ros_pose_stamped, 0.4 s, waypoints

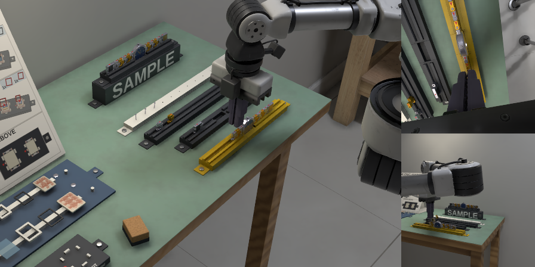R 555 -141 888, 0 -1 -100, -97 24 -1, 2. Camera 227 855 1688, 29 -72 -63, -90 -42 7
pose: {position: {x: 0.5553, y: -0.1408, z: 0.8879}, orientation: {x: 0.618, y: -0.786, z: 0.007, w: 0.003}}
gripper: {position: 0.0021}

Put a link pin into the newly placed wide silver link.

pose: {position: {x: 0.5545, y: -0.1406, z: 0.8838}, orientation: {x: 0.618, y: -0.786, z: 0.006, w: 0.003}}
gripper: {position: 0.0002}
